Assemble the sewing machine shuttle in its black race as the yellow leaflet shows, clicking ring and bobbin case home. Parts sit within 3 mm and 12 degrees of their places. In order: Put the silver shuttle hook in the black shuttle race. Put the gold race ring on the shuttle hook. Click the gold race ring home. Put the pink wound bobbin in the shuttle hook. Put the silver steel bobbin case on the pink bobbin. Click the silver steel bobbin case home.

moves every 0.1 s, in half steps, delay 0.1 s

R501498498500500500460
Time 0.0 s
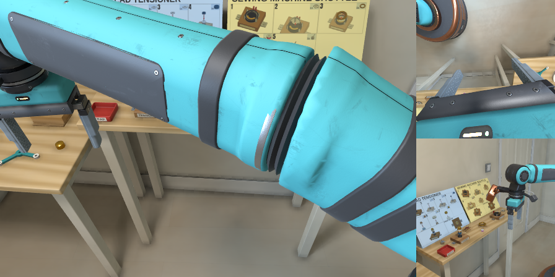C545 R433591335500600500400500495110

R509498502500498500460
R520498508500496500460
R544496522500492500460
R573496538500488500460
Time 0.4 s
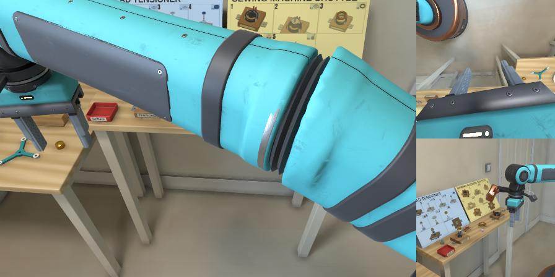C545 R434591336500600500400500494066

R599496555500482502474
R618498564500478502500
R628498570502476500500
R633498573502476500500
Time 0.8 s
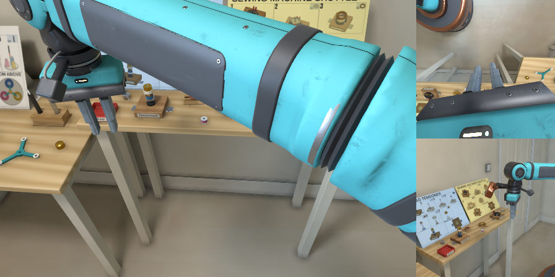C545 R450591344499600499401499484020

R635496575502476500500
R637496574502476500500
R637498574501474498500
R635500575501474498500
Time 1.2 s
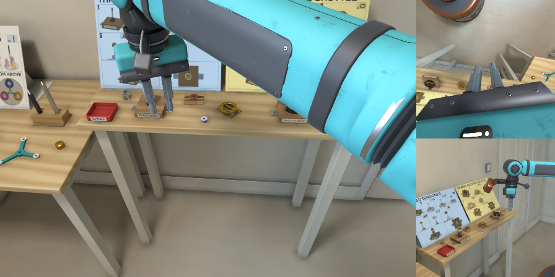C545 R473591358499600499405499470020

R635510575501474498500
R635522575502476500500
R635536575502476500500
R635546575501476498500
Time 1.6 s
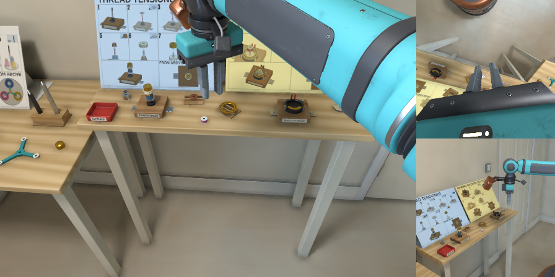C545 R500594373499600500411499453020

R635554575501474498500
R635558575501474498500
R635560575501474498500
R635562575500476498500
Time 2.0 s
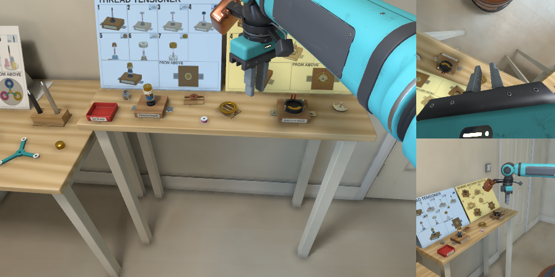C545 R523604386499600500420499440020

R633560577500476498500
R633562577502476500500
R633562577502474500500
R635562575501474498500
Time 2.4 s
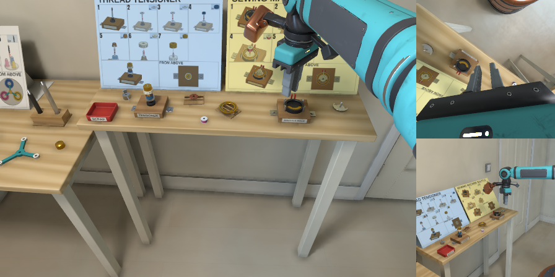C545 R547615400499600500430499429020

R635560575501474498500
R635560575501476498500
R633560575500476498500
R629562574500476498500
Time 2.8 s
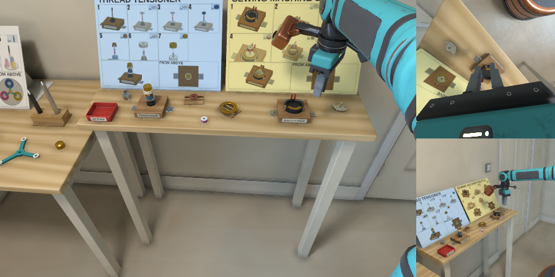C545 R571626413499600500442499419020

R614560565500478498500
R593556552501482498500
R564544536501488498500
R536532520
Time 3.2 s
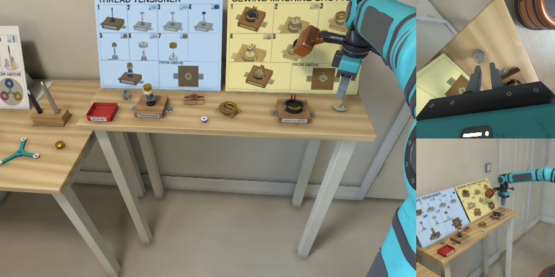C545 R589635423499600499452499413020

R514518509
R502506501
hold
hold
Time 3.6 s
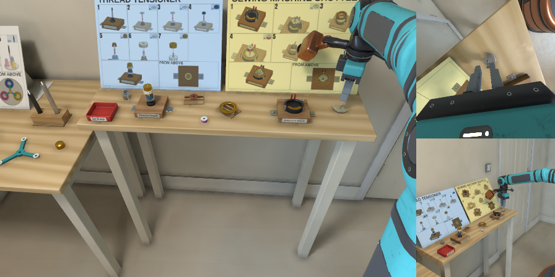C545 R594640426500600500454500411020

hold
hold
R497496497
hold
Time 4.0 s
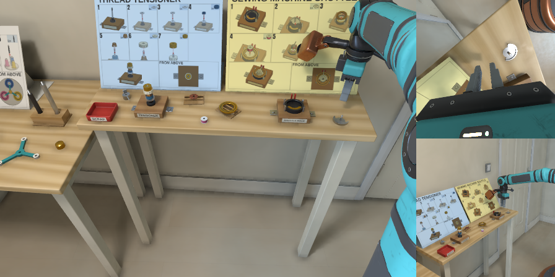C545 R594640426500600500454500411020

hold
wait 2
R496496493
R493496481500502500500
R486496460500504500500
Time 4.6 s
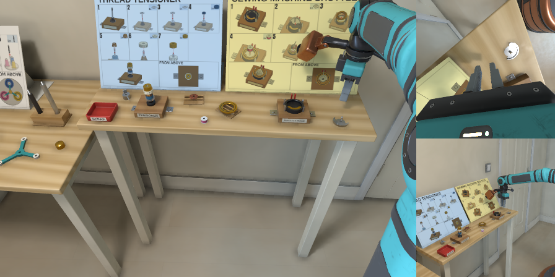C545 R593640425500600500454500411020

R481496439500508500500
R477496427500510500500
R477496429500512500500
R483498446
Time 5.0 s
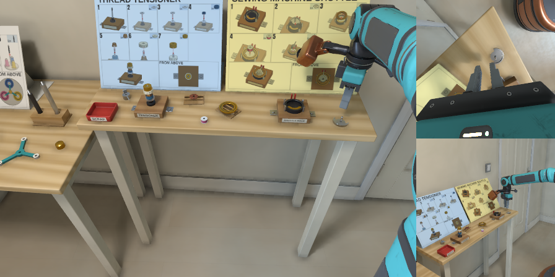C545 R590639415500600500449500414020

R490500467
R494500485500502500500
hold
hold
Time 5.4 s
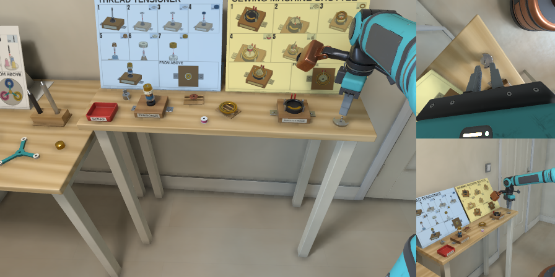C545 R588640409500600500447500415020

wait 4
R500500498
R502508500
R502520500
R502534500
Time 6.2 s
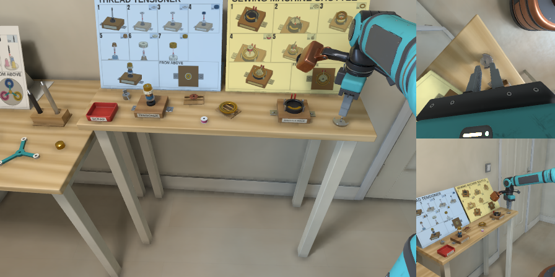C545 R588641410500600499447500415020

R500540500
R500532500
R500516498502500501480
hold
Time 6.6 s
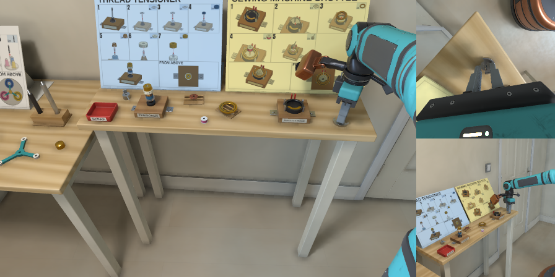C545 R589647410500600499447499415020

hold
R498498499
hold
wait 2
R496484499500508500500
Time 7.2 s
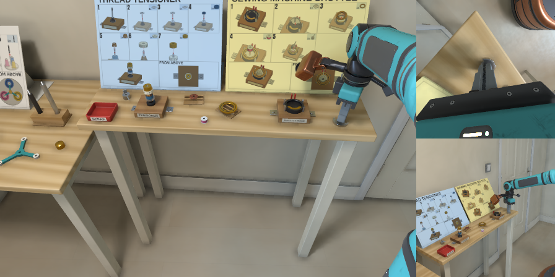C545 R588647410499600500447500415004

R490468502500520500500
R482444504500540500500
R473428506500558500500
R465432510500576500500
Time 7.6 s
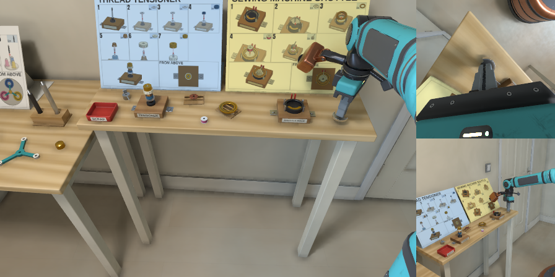C545 R587641410499600500434500425004

R460448512500588500500
R456472513500594500500
R456486513500596500500
R456494513500596500500
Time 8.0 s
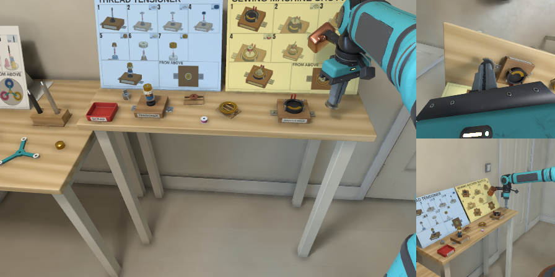C545 R581633413499600500407500463004

R456498513500596500500
R458498512500596500500
R456498513500596500500
R456498515500598500500
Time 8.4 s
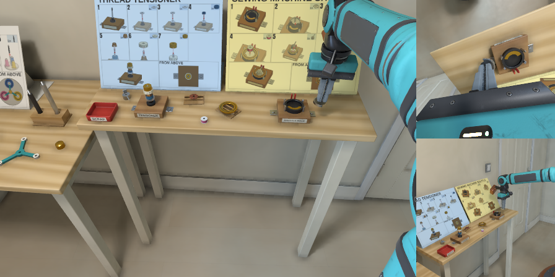C545 R572633415500600500404500529004

R456498513500598500500
R456498513500596500500
R458496512500596500500
R458496512498594500500
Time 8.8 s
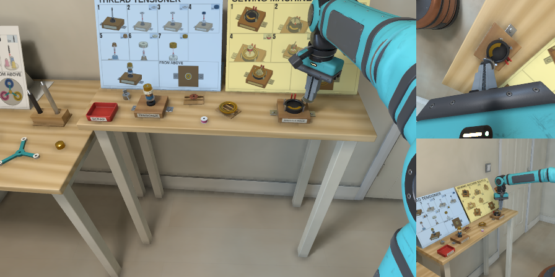C545 R564633418500600501437500578004

R460498512498590500500
R465498510498576500500
R473498508500560500500
R482498504500538500500
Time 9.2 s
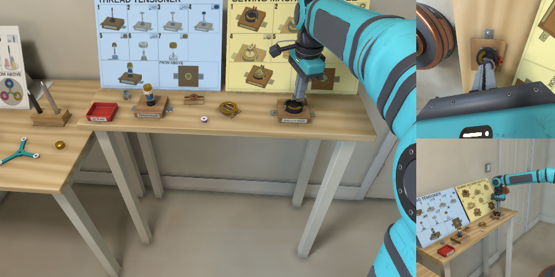C545 R558633420500600500480500598004

R490498500500520500500
R496498499500508500500
hold
hold
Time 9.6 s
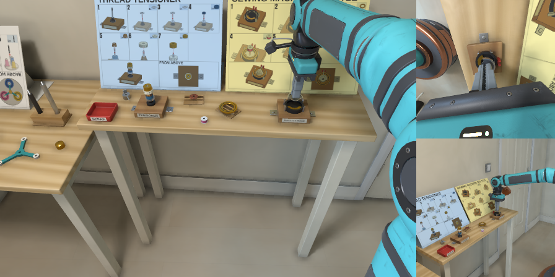C545 R556633421500600500498500600004

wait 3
R501498498500502500500
hold
hold
R501496498
hold
hold
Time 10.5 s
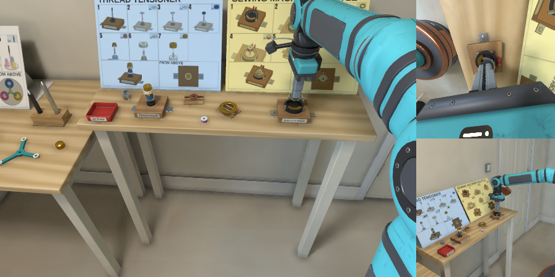C545 R556633421500600500499500600004

R500498498
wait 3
R500500500
R502502500
R502504500
R501506498
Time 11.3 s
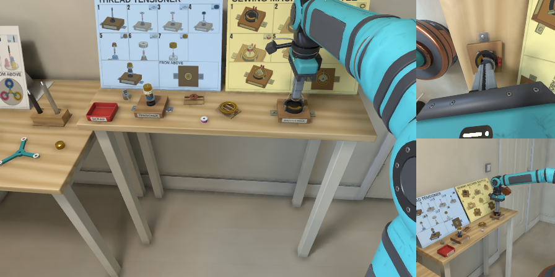C545 R556633421500600500499500600004

R500508498
R500510498
R500510498
R500510498
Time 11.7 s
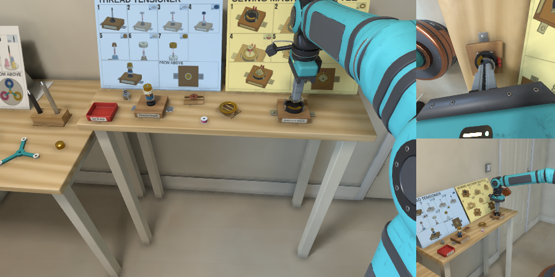C545 R556635421500600500499500600004

R500510498
R500510498
R500510498
R500510498
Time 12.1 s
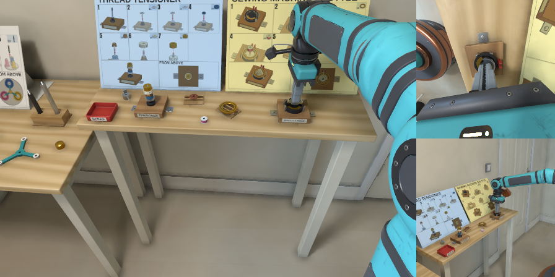C545 R556638421500600500499500600004

R500510498
R500508498
R500506498
R500504500
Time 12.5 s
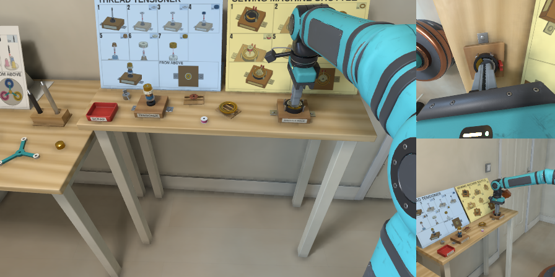C545 R556640421500600500499500600004

hold
hold
R500498498
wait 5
R500498498500498500511
hold
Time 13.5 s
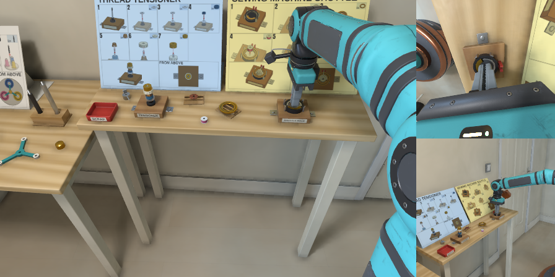C545 R556640421500600500499500600004

hold
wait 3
R500494498
R500482498
R498470499
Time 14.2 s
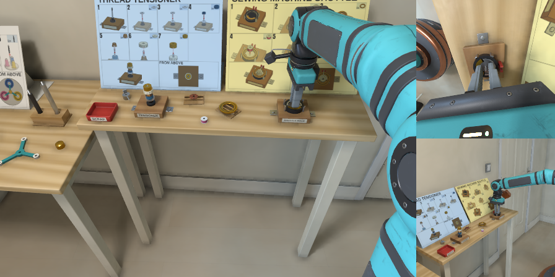C545 R556641421500600500498500600015

R489460498
R475462500500502500540
R450472504500502500540
R426486507500502502540
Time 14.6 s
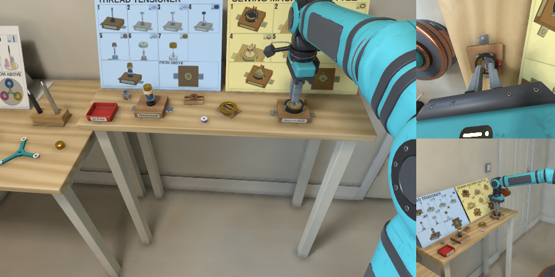C545 R554635421500600500499500600018

R401496509500502502532
R387498510500504500500
R380498512500504500500
R380498512
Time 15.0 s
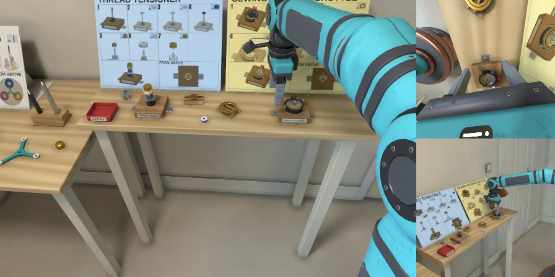C545 R539633423500600500500500600072

R383498511500502502500
R389500510500504502500
R406512510
R428526507
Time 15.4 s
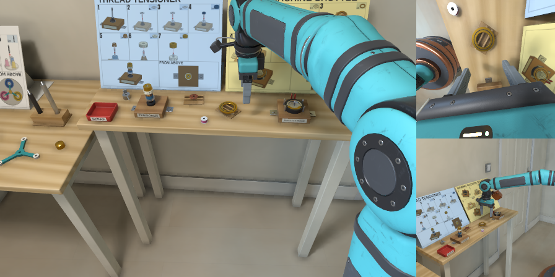C545 R518633426500600500502500600072

R458532504
R479528499
hold
R500506498
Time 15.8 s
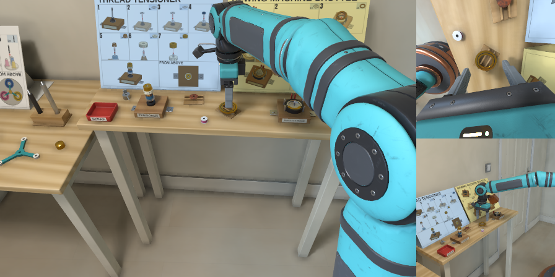C545 R508638427500600500503500600072

hold
R502498500
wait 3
R501500498
R501508498
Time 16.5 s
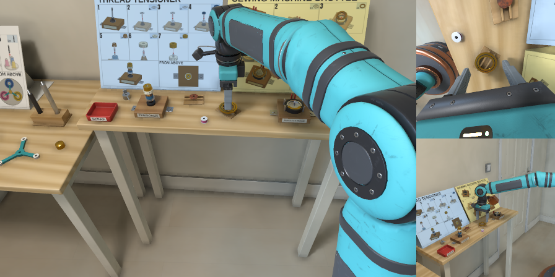C545 R508640427500600500503500600072

R502518500
R502530500
R502536500
R502528500
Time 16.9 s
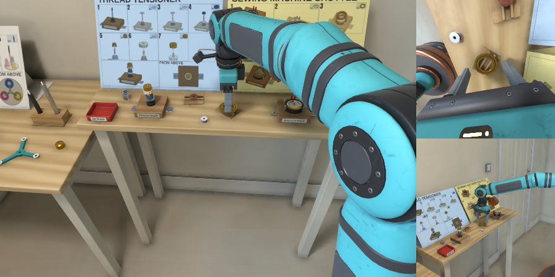C545 R508642427500600500503500600072

R502514500500502500478
hold
R500498498
hold
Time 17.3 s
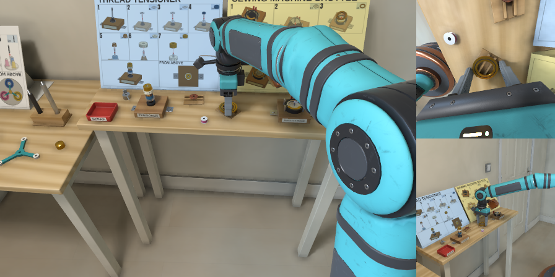C545 R508647427500600500504500600055

hold
R501498498502500500493
R501498498502500500504
hold
hold
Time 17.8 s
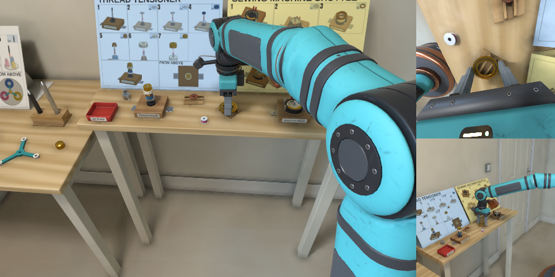C545 R508647427500600500504500600055

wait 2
R512486497500490500500
R526470496500478500500
R552446492500456500500
R574432491500436500500
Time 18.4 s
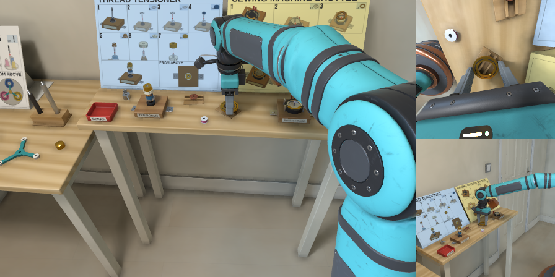C545 R509646427500600500501500600055

R598438487500416500500
R612458486500404500500
R620478484500396500500
R621492483500394500500
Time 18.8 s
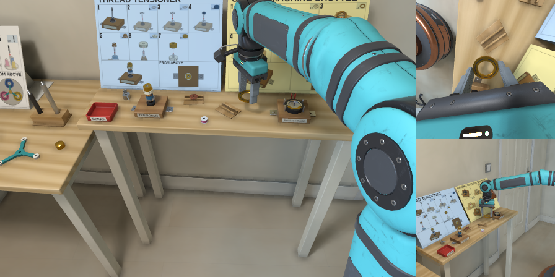C545 R522636426500600500460500592055

R620496484500396500500
R615498483502400500500
R598498487501414498500
R575498488501434498500
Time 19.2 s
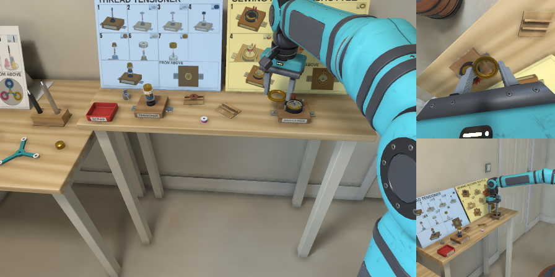C545 R543634423499600499413500549055

R546504493500458498500
R523510494500478500500
R510510498
hold
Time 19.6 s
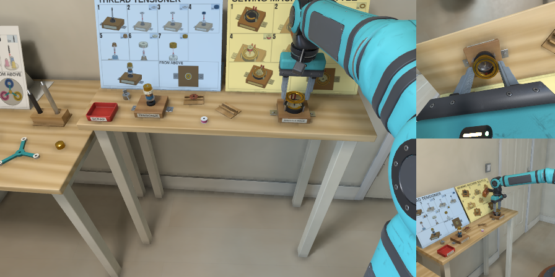C545 R556635421500600499401500512055

hold
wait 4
R498500499
R497504497
R497508497
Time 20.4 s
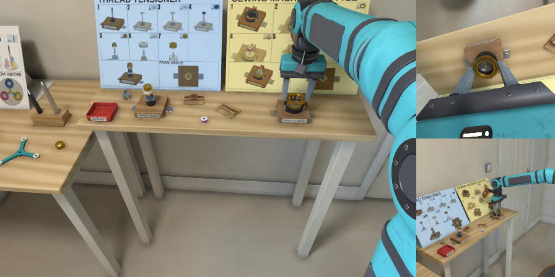C545 R556637421500600500401500511055

R497512497
R500516498
R500518498
R500514498
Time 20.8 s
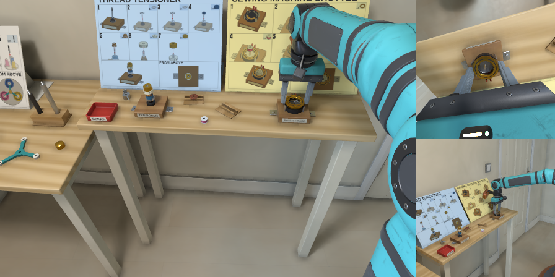C545 R556639421500600500401500511055

R500506498
hold
hold
R500498498500498500510
R500498498500498500508
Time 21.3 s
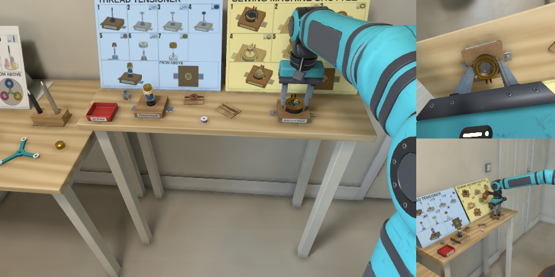C545 R556641421500600500401500511055

hold
hold
R500494498
R500486498
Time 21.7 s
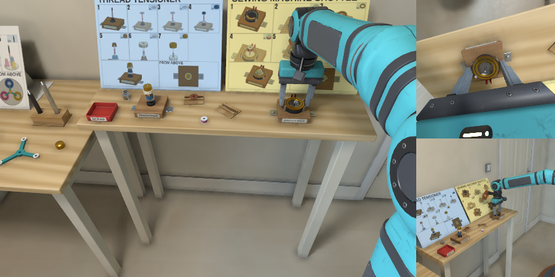C545 R556641421500600500401500510063

R500484500
R500486500
hold
hold
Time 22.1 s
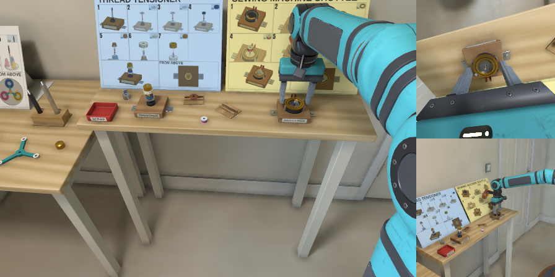C545 R556639421500600500401500510063

R499498496500500500475
hold
hold
hold
